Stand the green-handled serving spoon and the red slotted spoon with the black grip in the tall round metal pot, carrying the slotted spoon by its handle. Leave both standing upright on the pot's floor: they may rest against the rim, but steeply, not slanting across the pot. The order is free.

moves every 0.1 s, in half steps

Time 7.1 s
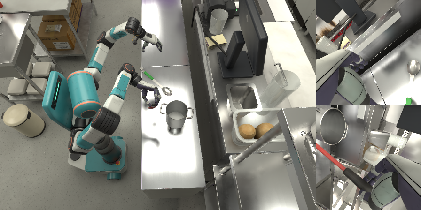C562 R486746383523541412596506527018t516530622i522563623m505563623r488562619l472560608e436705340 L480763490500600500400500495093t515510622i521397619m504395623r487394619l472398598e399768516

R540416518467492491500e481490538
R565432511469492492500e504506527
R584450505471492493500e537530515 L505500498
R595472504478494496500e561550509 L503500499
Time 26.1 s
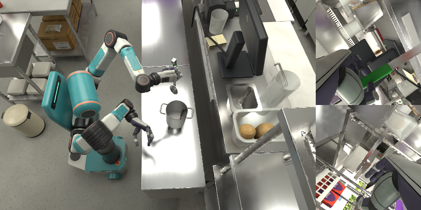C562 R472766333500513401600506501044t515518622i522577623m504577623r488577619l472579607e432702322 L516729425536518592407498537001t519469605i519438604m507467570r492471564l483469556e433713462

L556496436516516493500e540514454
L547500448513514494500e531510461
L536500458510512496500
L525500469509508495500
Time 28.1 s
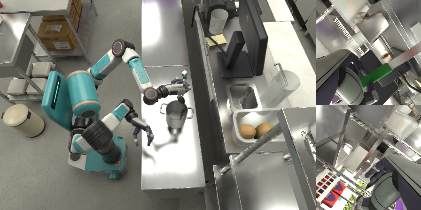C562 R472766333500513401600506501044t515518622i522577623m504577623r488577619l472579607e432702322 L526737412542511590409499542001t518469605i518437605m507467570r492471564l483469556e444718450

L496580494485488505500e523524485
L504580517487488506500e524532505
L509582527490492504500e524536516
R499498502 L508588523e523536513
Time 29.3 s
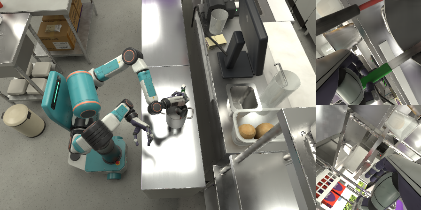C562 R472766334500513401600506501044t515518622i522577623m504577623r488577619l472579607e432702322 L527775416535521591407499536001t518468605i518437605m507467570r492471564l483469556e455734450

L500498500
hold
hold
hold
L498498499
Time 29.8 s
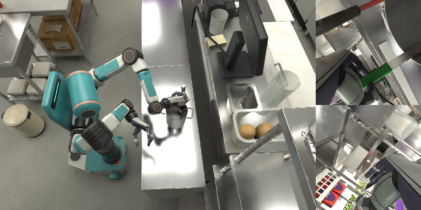C562 R472766333500513401600506501044t515518622i522577623m504577623r488577619l472579607e432702322 L528775416535521591407499536001t518468605i518437605m507467570r492471564l483469556e455734450

L499498497
hold
hold
L497500501
hold
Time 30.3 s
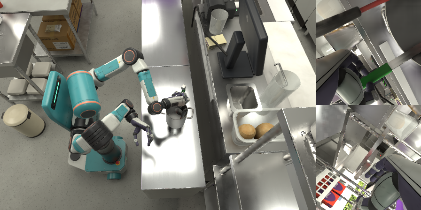C562 R472766333500513401600506501044t515518622i522577623m504577623r488577619l472579607e432702322 L528775416535521591407499536001t518468605i518437605m507467570r492471564l483469556e455734450

hold
L497498501499498497500
L494498504
L494500504499498497500
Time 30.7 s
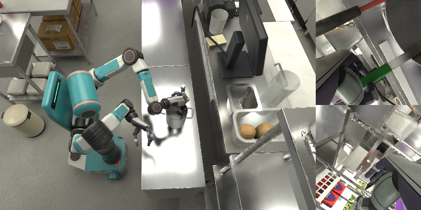C562 R472766333500513401600506501044t515518622i522577623m504577623r488577619l472579607e432702322 L527775416535521591406500535001t518468605i518437605m507467570r492471564l483469556e455734450

L494500504497498497500
L495498502
hold
hold
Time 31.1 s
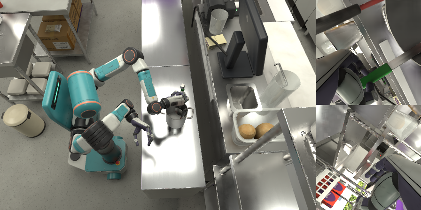C562 R472766333500513401600506501044t515518622i522577623m504577623r488577619l472579607e432702322 L527775417534522591406502535001t517468605i518437605m507467570r492471564l483469556e455734451

R497498501 L498498499
Lt501494496i501505498
L501500503t500498498i500502499r500500499
Lt500501500i500499500r500500499l500500499
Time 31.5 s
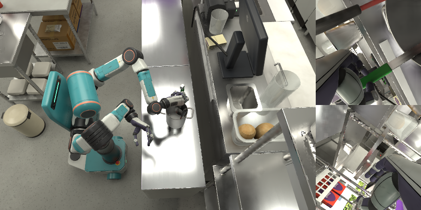C562 R472766333500513401600506501044t515518622i522577623m504577623r488577619l472579607e431702322 L526775417534521592406502535001t518468605i518437605m507467570r492471564l483469556e455734451

Lr499500500l500500499
Lt500501500i500499500r499500500l500500501
Lt500502500r500500501l500500501
Lt500504500i500497500r501500500
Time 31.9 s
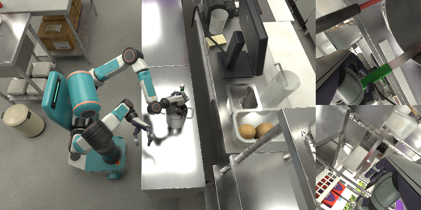C562 R472766334500513401600506501044t515518622i522577623m504577623r488577619l472579607e432702322 L527775417534521592406502534004t518470605i518435605m507467570r492471565l483469556e455734451

Lt500506500i499494500m500500505r500500503l500500502
Lt499508502i499491500m500499510l500500508
Lt499505500m500498511r499498509l500499510
Lm499497510l500500505
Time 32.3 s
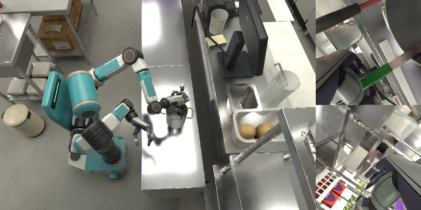C562 R472766334500513401600506501044t515518622i522577623m504577623r488577619l472579607e432702322 L527775417534521592406502534016t517478606i517427605m507467579r492471570l482469563e455734451

Lm499497507r500498506l500500505
R499500493 Lm499498505r500499503l500500505
R505500461 L494500493r500499503l500499505
R509498428 L487498488
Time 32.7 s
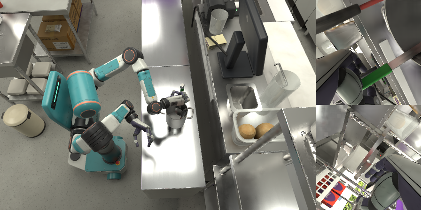C562 R473766330500513401600506501044t515518622i522577623m504577623r488577619l472579607e431703319 L526775417534522591406502535019t517478605i517426605m506464586r492469577l482469569e455734450

R512498406e469508415 L483498483l500499502
R514500396e461512405 L479498483
R514498396500500500500e461528392 L472498483
R515498398e469556372 L467496480
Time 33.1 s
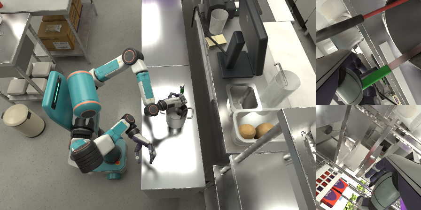C562 R476766308500514401600506501044t515518622i522577623m504577623r488577619l472579607e423706297 L522775413534522591406502535019t517478605i517425605m506464586r492468578l482468570e455733449

R513500404e477584364 L454490481
R511502412e477596374 L447488487
R508500432e475584406 L446484496e482470497
R503498454e479560440 L443480503e473454493
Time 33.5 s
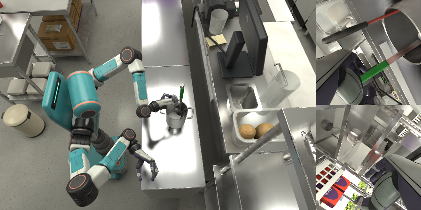C562 R479766289500514401600506500044t515518622i522577623m504577623r488577619l472579607e418725271 L511773410535521591406502535019t517478605i517425605m506464586r492468578l482468570e452729448

R501498477e488532471 L441478507e467452496
L443478507e464450494
L450482506e467460496
R500498504 L457484506e472468495
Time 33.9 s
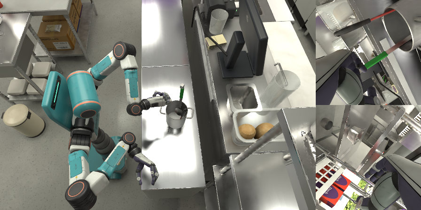C562 R479766286500513401600506500044t515518622i522577623m504577623r488577619l472579607e416729267 L498768412535521591406502535019t517478605i517425605m506464586r492468578l482468570e445719447

L466488504e474472494
R500498500 L475490503e479476494
L487496501e489488496
L496498500
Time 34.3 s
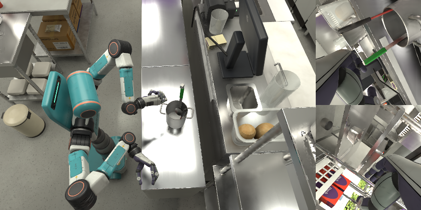C562 R479766286500513401600506501044t515518622i522577623m504577623r488577619l472579607e416729267 L493766412534521591406502535019t517478605i517425605m506464586r492468578l482468570e440714446

hold
hold
hold
hold
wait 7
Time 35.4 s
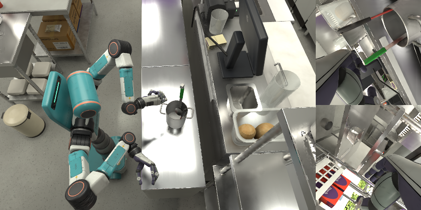C562 R479766286500513401600506501044t515518622i522577623m504577623r488577619l472579607e416729267 L493766412534521591406502535019t517478605i517425605m506464586r492468578l482468570e440714446

hold
hold
hold
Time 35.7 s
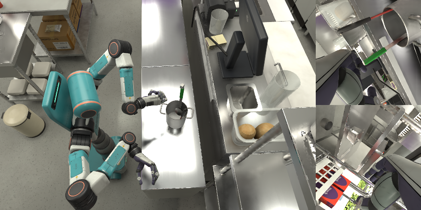C562 R479766286500513401600506501044t515518622i522577623m504577623r488577619l472579607e416729267 L493766412534521592406502535019t517478605i517425605m506464586r492468578l482468570e440714446

hold
hold
R500500500
R502500501
R501500503
R499498502
hold
hold
R496500499
hold
hold
R500498500
done
